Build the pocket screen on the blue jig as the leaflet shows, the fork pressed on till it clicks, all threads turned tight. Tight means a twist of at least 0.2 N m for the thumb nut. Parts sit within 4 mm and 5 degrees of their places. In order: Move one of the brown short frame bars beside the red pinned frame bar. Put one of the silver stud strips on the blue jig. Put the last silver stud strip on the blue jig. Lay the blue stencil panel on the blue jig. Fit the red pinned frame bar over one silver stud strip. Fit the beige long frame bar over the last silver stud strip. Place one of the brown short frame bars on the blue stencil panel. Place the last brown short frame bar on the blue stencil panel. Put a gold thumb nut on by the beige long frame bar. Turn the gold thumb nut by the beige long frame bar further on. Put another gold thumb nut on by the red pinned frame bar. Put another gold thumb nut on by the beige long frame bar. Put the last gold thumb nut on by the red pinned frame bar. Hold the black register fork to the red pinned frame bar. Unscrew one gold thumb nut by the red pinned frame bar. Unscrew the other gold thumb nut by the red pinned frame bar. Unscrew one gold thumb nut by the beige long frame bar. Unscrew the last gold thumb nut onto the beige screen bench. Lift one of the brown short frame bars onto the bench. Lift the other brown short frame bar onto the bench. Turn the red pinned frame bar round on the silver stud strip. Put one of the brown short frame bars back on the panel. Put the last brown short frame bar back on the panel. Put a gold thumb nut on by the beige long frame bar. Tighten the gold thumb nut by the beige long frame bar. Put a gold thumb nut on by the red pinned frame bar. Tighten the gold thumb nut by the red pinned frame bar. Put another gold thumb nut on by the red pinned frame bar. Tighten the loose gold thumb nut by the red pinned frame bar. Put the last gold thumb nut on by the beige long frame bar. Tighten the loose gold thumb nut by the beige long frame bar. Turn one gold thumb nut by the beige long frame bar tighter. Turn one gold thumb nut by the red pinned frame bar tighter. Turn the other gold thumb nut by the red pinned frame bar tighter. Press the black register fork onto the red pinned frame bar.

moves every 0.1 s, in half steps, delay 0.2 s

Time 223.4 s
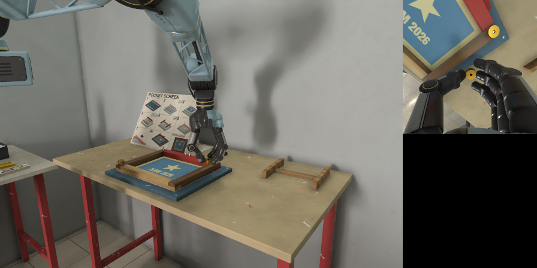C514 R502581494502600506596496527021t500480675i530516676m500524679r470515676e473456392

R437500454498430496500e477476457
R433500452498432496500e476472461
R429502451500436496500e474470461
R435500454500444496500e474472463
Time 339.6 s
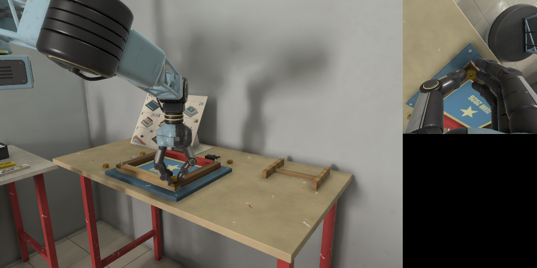C514 R476589476498600500402498479020t500481674i530517677m500524678r470515677e457487368

R500498500500406500500t500508497e516460516
R498500500500406500500i500498500m500489497r500498500
R498500500500406500500e514462516
R498500500500406500500
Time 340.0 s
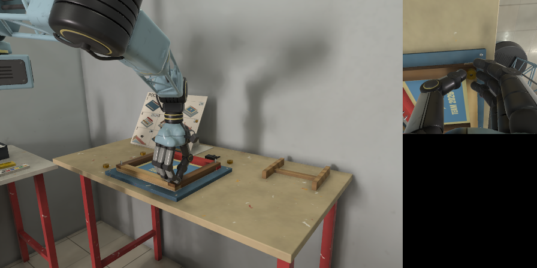C514 R476589477498600498436497424019t500481674i530515676m500524679r470513676e461479371

R498500498500406500500t500509497e511462513
R498498498500406502500
R498500498500406502500e509460511
R500500498502406500500
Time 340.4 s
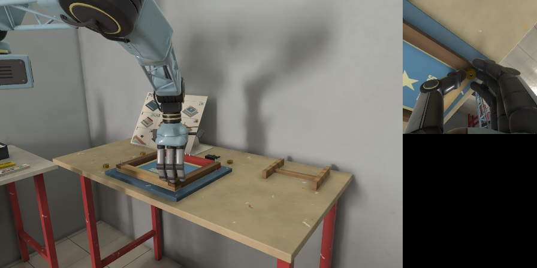C514 R475589477500600497496497400019t500481675i530514676m500523678r470512676e464470375

R500498498502404500500e505466511
R500498496500406500500t500508497
R500500496500408500500t500508497i500501500m500491497r500501500e506466517
R502500496500410500500e505466513
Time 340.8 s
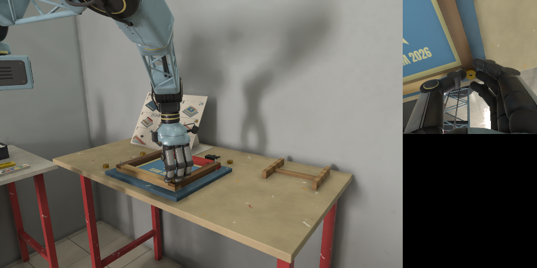C514 R475589477502600498559497419019t500480675i530514676m500523678r470512676e466462378

R502500496500410502500
R502500496500410502500e504466515
R502500498500410500500t500509497
R502500496500410500500t500510497i500499500m500490497r500499500e503470512
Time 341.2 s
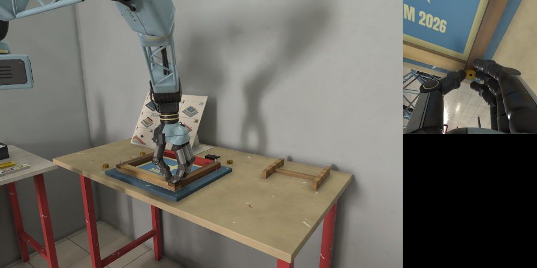C514 R475589476502600499596498471019t500480675i530514676m500522678r470512676e467455381

R502500496500412500500
R504500498500414500500e504468519
R504500498500414500500t500509497e504468519
R504500498500412500500t500508497i500501500m500491497
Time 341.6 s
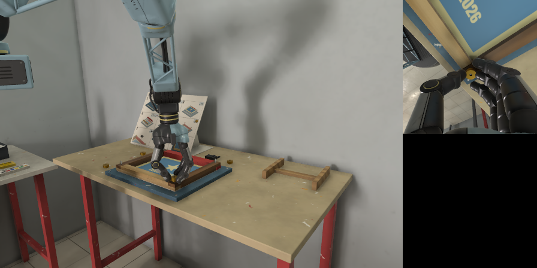C514 R474589476503600501595497532019t500480675i530514676m500522678r470512676e468448385

R504500498500414500500r500501500e504472521
R504500498500416502500t500507498m500492498e504476521
R504500500500428502500t500506498i500501501r500502501
R504500500500458500500
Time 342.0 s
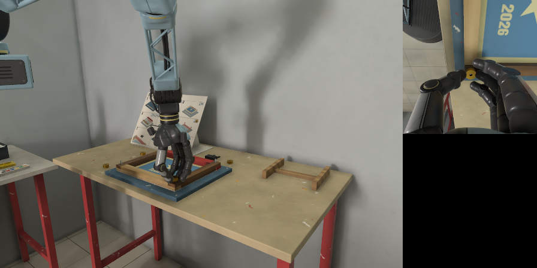C514 R475589476502600502559497581019t500480675i530514676m500523678r470512676e469442389

Rm500491497
hold
Rt500505498
Rt500504499m500493498
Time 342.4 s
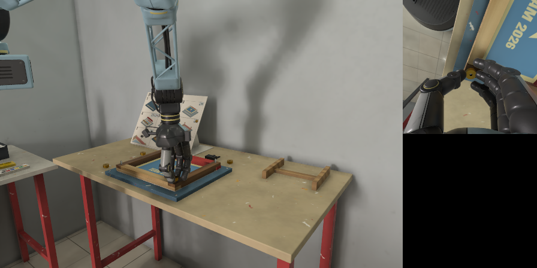C514 R475589476501600502536497593019t500480675i530515677m500523679r470513677e469439392

R502500500500510500500t500502499m500497499
R502498500500520500500t500501500m500501500e497508490
R502498500500544500500t500499500i500501500r500501500
R500498502500568500500i500502500m500501500r500502500e496522479
R498500502500584498500t500499500m500501500
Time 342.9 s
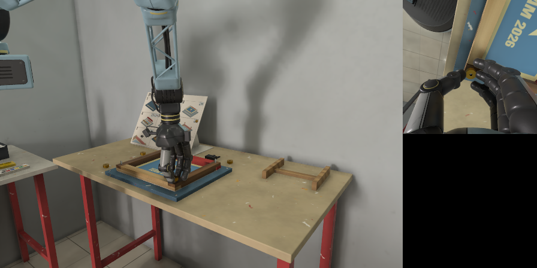C514 R475589476501600502541498591021t500480675i530515677m500523679r470513677e469439391

R498502502500586498500t500498500i500503500m500502500r500503500e497532477
R500500502500586498500t500494500i500507501m500505500r500508501
R500500502500586500500t500492500i500508501m500503500r500510501e496536481
R500500502500588500500t500494500
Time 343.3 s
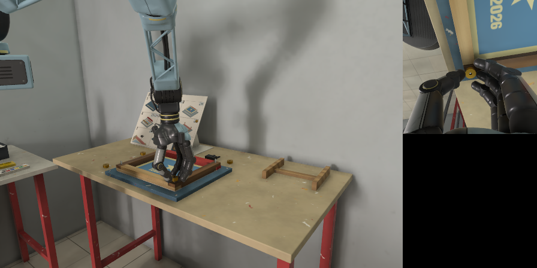C514 R475589476502600501582497558024t500478676i530517677m500525679r470515677e469444387

R498502502500588500500t500498500i500504500m500498499r500505500e496536481
R500500504500588498500i500502500
R500500502500588498500e494534479
R500500502500590498500
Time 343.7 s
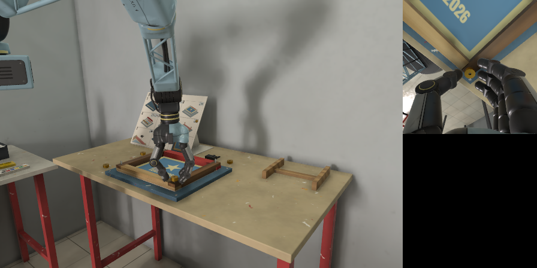C514 R475589476502600500600498500033t500471676i530525678m500528679r470525678e468450384

R500500502500590500500e494536481
R500500502500590500500e494542485
R502502502500592500500
R502502500500592498500e492542485
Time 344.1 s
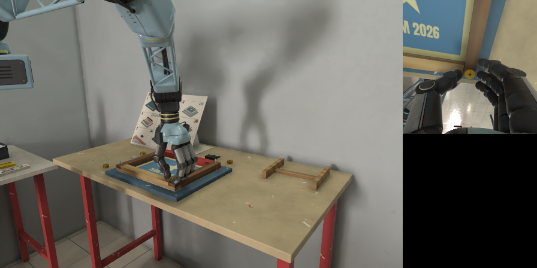C514 R475589476502600499581497441031t500472676i530526678m500526678r470526678e467457380

R502502500500582498500
R498502502500550500500
hold
hold
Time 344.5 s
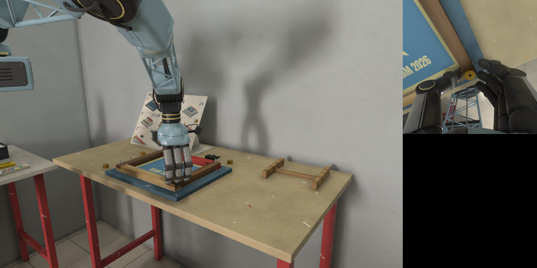C514 R475589477501600498531498405031t500472676i530526678m500526678r470526678e465465377

R500500500
hold
R498500500500486500500t500504500i500496500m500496500r500497500
R496500500500466500500t500505500r500496500
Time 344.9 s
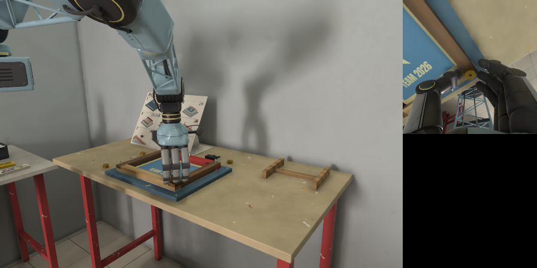C514 R475589477501600498523497403031t500472676i530526678m500526678r470526678e465466377

R496500500500442500500t500505500i500496500m500496500e505480511
R498500500500422500500t500505500i500496500m500501500r500496500
R498500500500410500500t500504500i500496500m500501500r500496500e506468515
R500498500500408500500t500502499i500499500m500498500r500500501
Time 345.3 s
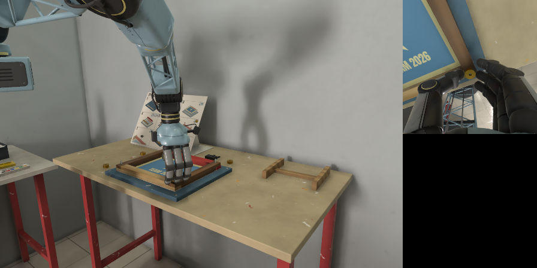C514 R475589477502600498556497417024t500477676i530521678m500524678r470522678e466461378

R498500498500410502500t500507498i500497499m500494499r500497499e505466513
R500498498500410500500t500511496i500495498m500491498r500495498
R498500498500410500500t500512496e504466517
R500498498500412500500i500496499m500491498r500496499e502468514
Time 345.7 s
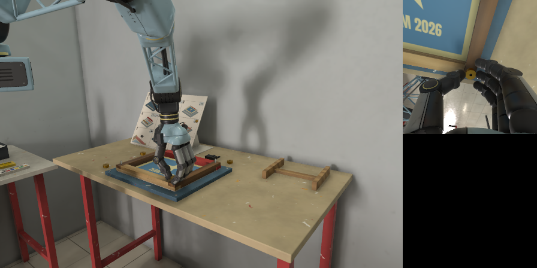C514 R474589476503600499595497468020t500480675i530518677m500523678r470518677e467454382

R500500498500412502500m500490497
R502500498500414502500i500498500m500489497r500498500e504470519
R502498498500414502500e502472514
R502500498500414500500
